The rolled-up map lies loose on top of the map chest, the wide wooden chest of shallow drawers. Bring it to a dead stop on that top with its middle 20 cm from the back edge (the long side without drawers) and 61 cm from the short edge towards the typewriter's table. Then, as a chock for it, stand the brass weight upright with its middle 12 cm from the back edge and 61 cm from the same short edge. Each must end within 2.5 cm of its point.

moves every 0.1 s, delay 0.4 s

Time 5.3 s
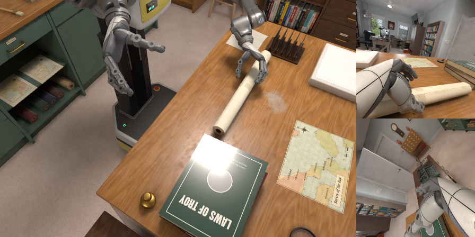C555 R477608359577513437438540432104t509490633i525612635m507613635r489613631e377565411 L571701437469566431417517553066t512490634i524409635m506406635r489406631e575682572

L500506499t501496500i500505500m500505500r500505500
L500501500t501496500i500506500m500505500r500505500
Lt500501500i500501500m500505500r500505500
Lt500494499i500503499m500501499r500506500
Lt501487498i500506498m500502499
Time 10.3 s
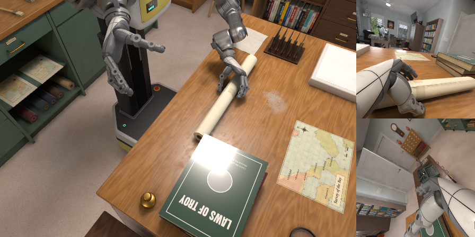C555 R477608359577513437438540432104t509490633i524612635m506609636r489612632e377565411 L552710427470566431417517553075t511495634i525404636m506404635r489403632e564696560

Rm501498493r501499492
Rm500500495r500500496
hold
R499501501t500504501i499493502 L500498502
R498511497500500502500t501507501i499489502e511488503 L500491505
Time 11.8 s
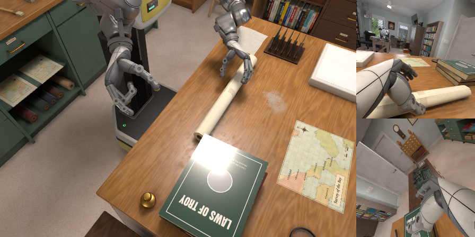C555 R474630352572527436431531435051t511505634i516596636m507547581r489543572e394556407 L554692435470566431416517552082t511498634i525400636m507400636r489399632e570689564

R492552484503502512500 L522471538
R491552483503502511500 L519474532
R492553483502502511500 L515479526
R493552484502502511500 L510487518
R494551485502502511500e499560489
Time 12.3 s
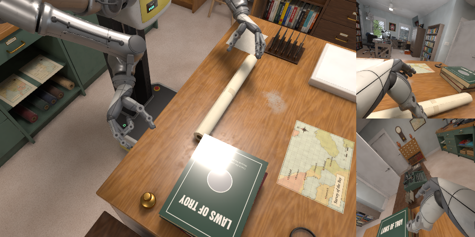C555 R470659342563545436424518438046t512508634i517594636m507547580r489543571e394581384 L565675454470566431417517552104t509510633i525387635m507387636r489387632e579673583

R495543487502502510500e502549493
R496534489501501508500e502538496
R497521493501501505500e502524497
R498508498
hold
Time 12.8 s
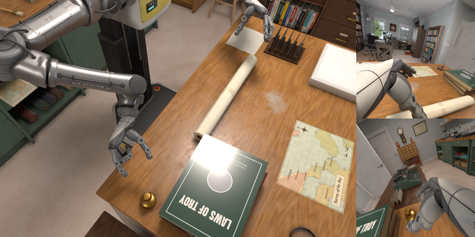C555 R465687333550559437419506441047t511507634i517595636m507547580r489543572e389614375 L571666465470566431417517553104t509510633i525387635m507387636r489387632e580661596

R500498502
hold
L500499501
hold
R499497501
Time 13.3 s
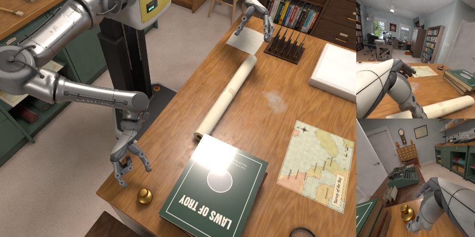C555 R464698330544564437418500442047t511507634i517595636m507547580r489543572e390624374 L571666464470566431417517553104t509510633i525387635m507387636r489387632e580661596

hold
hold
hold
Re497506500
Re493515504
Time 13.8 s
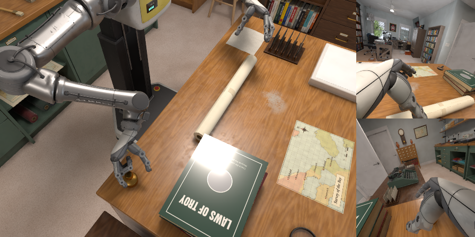C555 R464698330544564437418500443047t511507634i517595636m507547580r489543572e390624374 L571666464470566431417517553104t509510633i525387635m507387636r489387632e580661596

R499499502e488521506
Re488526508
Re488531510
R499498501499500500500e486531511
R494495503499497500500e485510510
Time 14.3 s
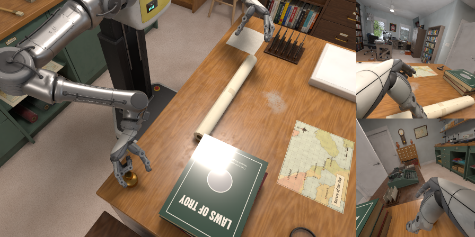C555 R464697330544564438418500442047t511507634i517595636m507547580r489543572e388626375 L572666464470566431417517553104t509510633i525387635m507387636r489387632e580661596

R488489506499492500500e484476508
R485487507499490500500e485457506
R485488507499491500500e493448504
R486490507500492500500
R487491507500491500500e506446503
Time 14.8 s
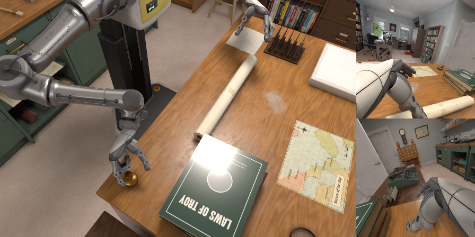C555 R462696330546564439420500440047t511507634i517595636m507547580r489543572e381637380 L571666464470566431417517553104t509510633i525387635m507387636r489387632e580661596

R489493507500492500500e502459505
R490496506501494500500e496478507
R489497504501495500500e484498512
R488495502500495501500e455537528
R489496503499495500500e437581546 Le500501499
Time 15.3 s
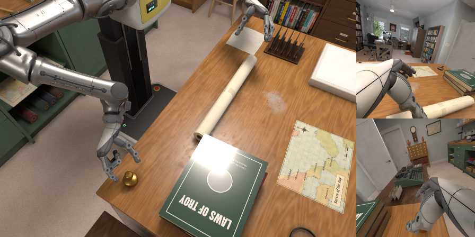C555 R456691334556564447431500427047t511507634i517595636m507547580r489543572e379611382 L572666464470566431417517553104t509510633i525387635m507387636r489387632e581661596

R492499506499495499500e449583546
R494501507500494499500e471549533
R493501506500493500500e483519524
R487506507500489500500e476512533
R479512510500486499500e473512542
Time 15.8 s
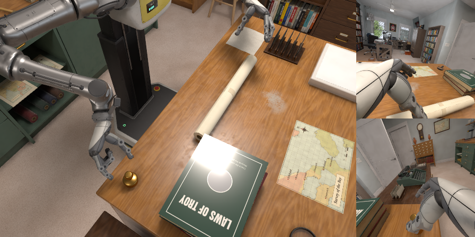C555 R451690336560564452438500422047t511507634i517595636m507547580r489543572e362620394 L571666464470566431417517553104t509510633i525387635m507387636r489387632e580661596

R477516510499486499500e476514541
R482515508499490499500e485512529
R491510505e494508514
R498504502500498500500e498504505
hold
